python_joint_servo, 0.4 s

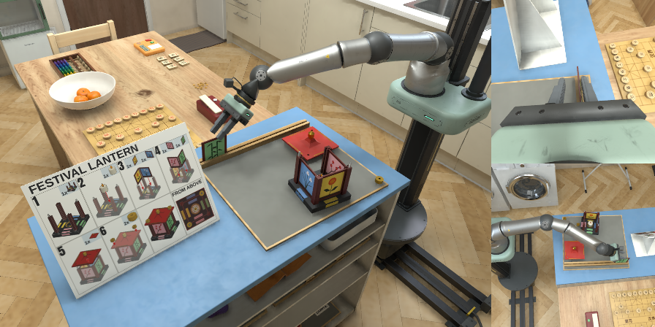R joints -5 72 -48 49 -94 -36 128, 892 -164 136, 74 -3 -67, -5 -100 0, 30. Torso joints 575. Base. Camera 1401 705 858, -44 -62 -65, -82 58 1
arm.servo_j([-0.084, 1.256, -0.846, 0.861, -1.642, -0.625, 2.228])
arm.gripper.move(0.030)
torso.move(0.575)
base.move(0.000, 0.000, 0.000)

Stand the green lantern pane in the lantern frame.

arm.servo_j([-0.029, 1.334, -0.846, 0.757, -1.644, -0.620, 2.254])
arm.gripper.move(0.022)
